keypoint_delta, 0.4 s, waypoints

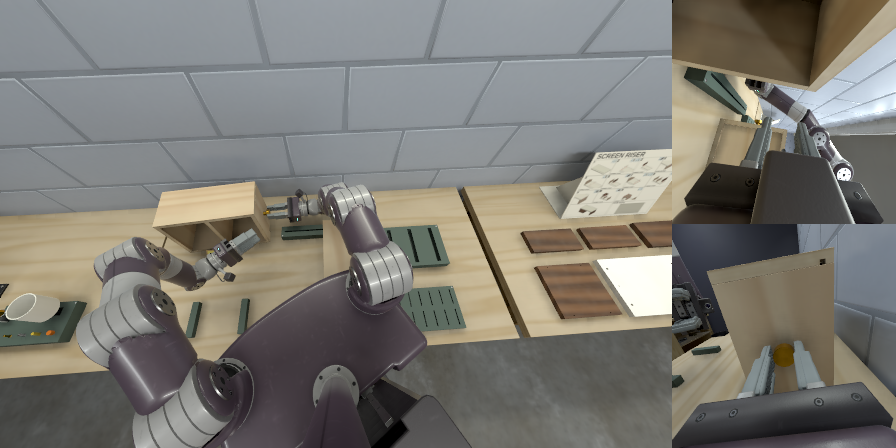R -269 779 500, -99 0 -15, -15 -2 99, 29. L -289 705 353, 75 0 66, -1 -100 1, 34. Base. Head -34 60. Camera 1677, 0 87 50, 100 0 0

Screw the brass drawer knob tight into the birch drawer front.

R500501501496463522502536479 L500500500500500500500500500 B500500500
